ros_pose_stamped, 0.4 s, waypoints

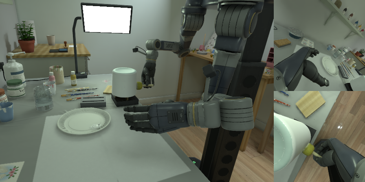R 312 -147 845, 0 81 -59, 20 -58 -79, 7, tips 15 35 125, 22 57 125, 5 56 126, -12 54 122, -28 53 109. L 372 346 950, 40 -85 -35, -90 -43 0, 96, tips 15 12 122, 21 -105 124, 4 -107 125, -13 -106 121, -28 -104 102. Base. Camera 435 829 1196, -7 -93 -37, -100 5 5
right_pose: {position: {x: 0.3118, y: -0.1469, z: 0.8447}, orientation: {x: -0.887, y: -0.087, z: -0.046, w: 0.451}}
right_gripper: {position: 0.0066}
right_thumb: {thumb_x: 0.0154, thumb_y: 0.0351, thumb_z: 0.1247}
right_index: {index_x: 0.0219, index_y: 0.0570, index_z: 0.1253}
right_middle: {middle_x: 0.0045, middle_y: 0.0563, middle_z: 0.1258}
right_ring: {ring_x: -0.0124, ring_y: 0.0544, ring_z: 0.1218}
right_little: {little_x: -0.0277, little_y: 0.0532, little_z: 0.1093}
left_pose: {position: {x: 0.3724, y: 0.3455, z: 0.9500}, orientation: {x: 0.693, y: -0.439, z: 0.483, w: 0.306}}
left_gripper: {position: 0.0960}
left_thumb: {thumb_x: 0.0149, thumb_y: 0.0119, thumb_z: 0.1223}
left_index: {index_x: 0.0213, index_y: -0.1054, index_z: 0.1237}
left_middle: {middle_x: 0.0042, middle_y: -0.1068, middle_z: 0.1250}
left_ring: {ring_x: -0.0127, ring_y: -0.1065, ring_z: 0.1214}
left_little: {little_x: -0.0282, little_y: -0.1045, little_z: 0.1022}
base: {forward: 0.0000, left: 0.0000, turn_left: 0.000}

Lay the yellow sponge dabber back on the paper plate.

right_pose: {position: {x: 0.3091, y: -0.1480, z: 0.8196}, orientation: {x: -0.887, y: -0.087, z: -0.047, w: 0.450}}
right_gripper: {position: 0.0000}
right_thumb: {thumb_x: 0.0160, thumb_y: 0.0534, thumb_z: 0.1186}
right_index: {index_x: 0.0207, index_y: 0.0451, index_z: 0.1205}
right_middle: {middle_x: 0.0044, middle_y: 0.0532, middle_z: 0.1243}
right_ring: {ring_x: -0.0126, ring_y: 0.0521, ring_z: 0.1208}
right_little: {little_x: -0.0276, little_y: 0.0527, little_z: 0.1093}
left_pose: {position: {x: 0.3715, y: 0.3457, z: 0.9502}, orientation: {x: 0.693, y: -0.439, z: 0.483, w: 0.306}}
left_thumb: {thumb_x: 0.0151, thumb_y: 0.0127, thumb_z: 0.1221}
left_middle: {middle_x: 0.0042, middle_y: -0.1066, middle_z: 0.1250}
left_little: {little_x: -0.0281, little_y: -0.1049, little_z: 0.1020}
